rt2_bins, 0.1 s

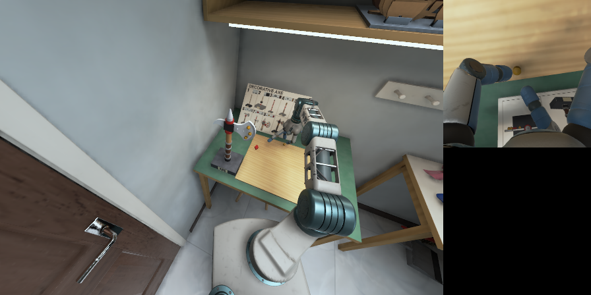R 678 -263 61, 0 0 -100, 99 17 0, 25, tips 0 -23 157, 122 0 140, 0 21 156, -122 0 140. Base. Camera 17 163 769, 64 0 -77, 0 -100 0

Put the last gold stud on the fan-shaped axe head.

0 128 127 121 128 128 128 218 128 128 129 134 128 122 128 130 129 122 128 122 128 128 128
